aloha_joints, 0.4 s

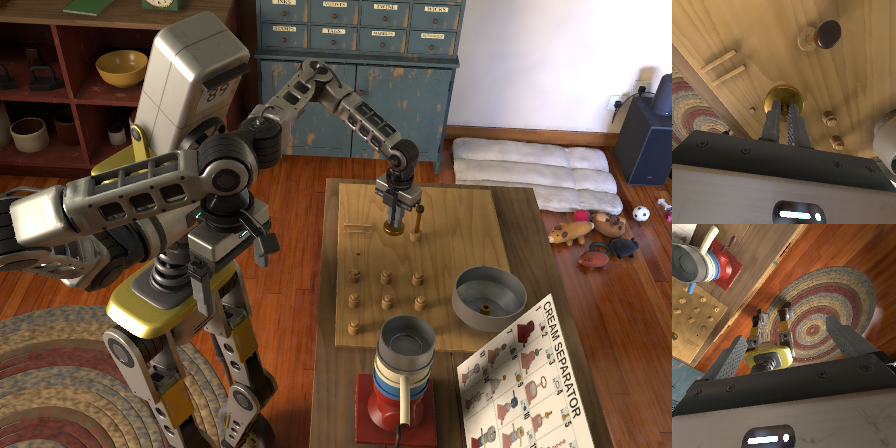R joints 158 36 -121 91 -39 105 -134, 354 -192 1330, 0 0 -100, 0 -100 0, 110. L joints 88 108 -111 110 -98 68 88, 241 519 900, 0 1 -100, 100 -8 0, 11. Torso joints 468. Base. Camera 840 -676 2036, -41 63 -66, 82 57 4
[1.530, 1.892, -1.930, 1.918, -1.706, 1.191, 1.542, 0.10, 2.750, 0.624, -2.117, 1.581, -0.678, 1.829, -2.333, 1.00, 0.468, 0.000, 0.000, 0.000]

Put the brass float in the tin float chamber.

[1.552, 1.734, -1.788, 2.075, -1.686, 1.364, 1.844, 0.07, 2.749, 0.625, -2.117, 1.581, -0.679, 1.829, -2.333, 1.00, 0.468, 0.000, 0.000, 0.000]
